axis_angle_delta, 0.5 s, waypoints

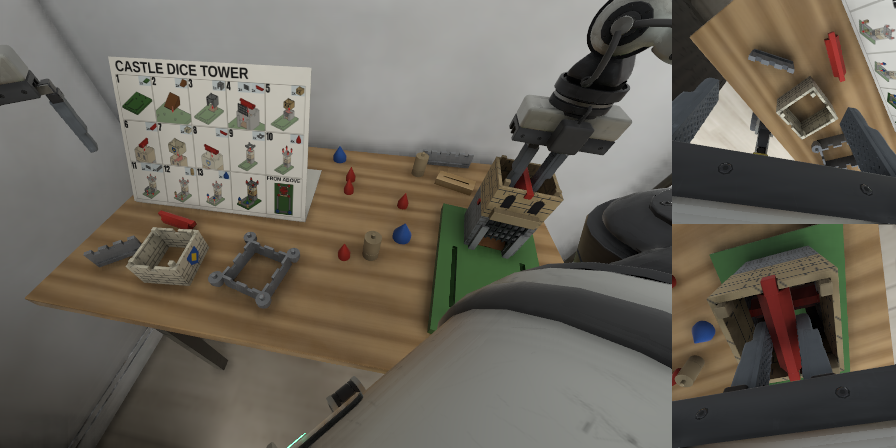R 202 -485 160, 0 0 -100, -81 -59 0, 23. L 599 131 220, 0 0 -100, 0 -100 0, 110. Base. Head -34 49. Camera 104 -44 424, 55 -37 -75, -56 -83 0

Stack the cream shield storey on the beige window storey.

right position: 0.0 0.0 0.5; gripper: 3.3
left position: 0.0 0.0 0.0
base: 0.0 0.0 0.0
